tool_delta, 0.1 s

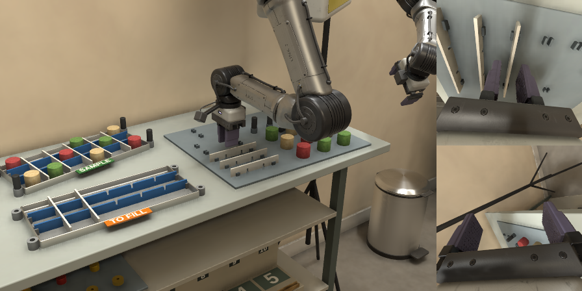R 561 485 1491, -6 69 72, 23 71 -66, 94. L 27 579 1307, 0 100 0, -51 0 86, 26. Base. Camera 644, 0 42 91, 100 0 0

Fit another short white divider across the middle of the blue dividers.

R499500500500500500500 L480503503500500496500 B500500500
